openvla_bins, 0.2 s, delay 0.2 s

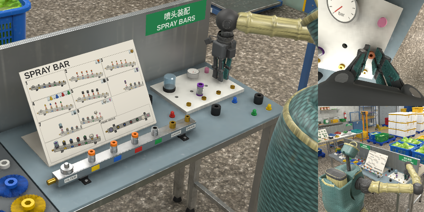R 244 -125 2096, -4 84 54, 78 -31 54, 17. Base. Camera 1050, 4 -84 -54

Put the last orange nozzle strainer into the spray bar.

128 119 122 128 128 128 29 128 128 128
